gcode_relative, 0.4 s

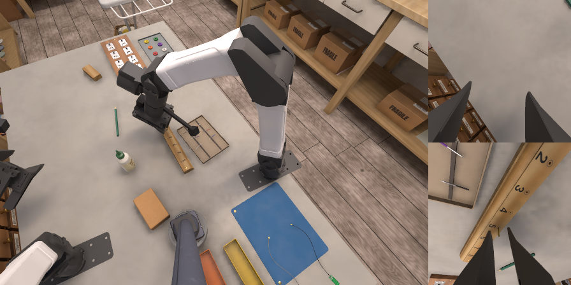R 320 -44 43, 25 24 -94, -70 71 0, 22. L 320 315 129, 54 -6 -84, -67 -64 -38, 75. Camera -100 -28 628, 45 -21 -87, -42 -91 0

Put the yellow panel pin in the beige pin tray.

T1 G91 G1 X3.0 Y2.3 Z0.0 A0.5 B-0.7 C-0.2 S22.4
